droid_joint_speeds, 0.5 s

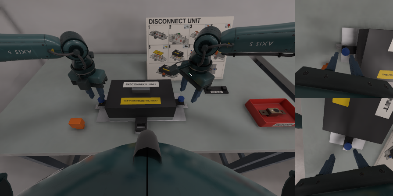R joints 107 40 -113 108 -81 76 126, 436 -163 94, 0 -1 -100, 89 46 -1, 57. L joints 104 47 -111 109 -85 77 -129, 435 203 82, 0 1 -100, -15 -99 -1, 34. Torso joints 402. Base. Head 0 50. Camera 107 0 459, 64 0 -77, 0 -100 0

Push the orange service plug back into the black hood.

[0.33, 0.60, 0.11, 0.38, 0.16, 0.37, -1.58, 0.36, 0.15, 0.40, -0.14, 0.43, -0.07, 0.01, 2.00, 0.69, -0.003, 0.000, 0.000, 0.000, 0.00, 0.00]
